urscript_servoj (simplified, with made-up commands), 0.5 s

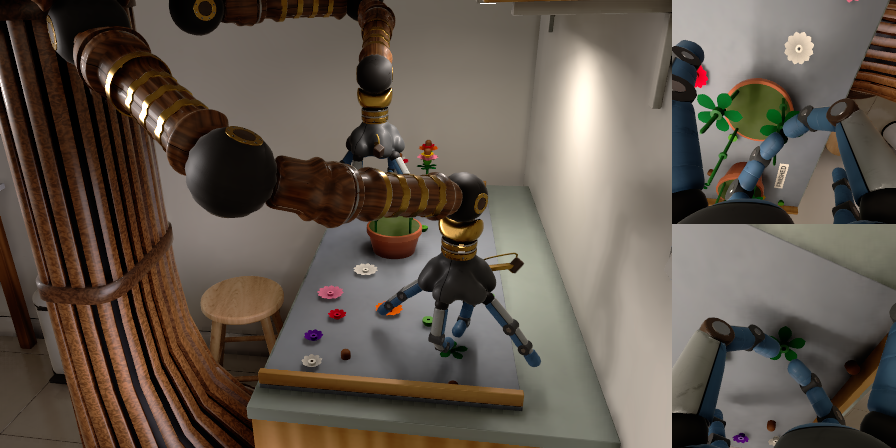R joints 48 74 -107 91 -107 74 -16, 692 -264 872, -1 0 -100, -44 -90 0, 21, tips 0 -20 162, 146 0 157, 0 20 163, -146 0 157. L joints 40 91 -110 125 -101 73 -39, 519 106 1006, 0 0 -100, -59 -81 0, 7, tips 0 13 162, 121 0 174, 0 -14 162, -121 0 174. Torso joints 446. Base. Camera 631 -1174 1511, -15 90 -41, 99 15 -3
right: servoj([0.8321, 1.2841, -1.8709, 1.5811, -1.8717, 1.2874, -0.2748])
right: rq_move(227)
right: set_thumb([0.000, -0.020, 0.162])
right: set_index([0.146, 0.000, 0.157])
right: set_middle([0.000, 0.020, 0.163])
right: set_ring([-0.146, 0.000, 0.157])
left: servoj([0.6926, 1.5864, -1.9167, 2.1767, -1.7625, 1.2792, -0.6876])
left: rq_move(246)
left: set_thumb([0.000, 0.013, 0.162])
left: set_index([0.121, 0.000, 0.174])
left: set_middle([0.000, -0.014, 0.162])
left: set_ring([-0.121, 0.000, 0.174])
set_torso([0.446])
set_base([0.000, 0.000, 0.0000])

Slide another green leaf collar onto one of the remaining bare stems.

right: servoj([0.8350, 1.2549, -1.8824, 1.5645, -1.9076, 1.2719, -0.2801])
right: set_middle([0.000, 0.020, 0.162])
right: set_ring([-0.147, 0.000, 0.157])
left: servoj([0.6894, 1.5638, -1.9273, 2.1702, -1.7861, 1.2827, -0.6842])
left: rq_move(255)
left: set_thumb([0.000, 0.011, 0.160])
left: set_middle([0.000, -0.011, 0.160])
left: set_ring([-0.121, 0.000, 0.175])
set_torso([0.447])
set_base([0.000, 0.000, -0.0001])
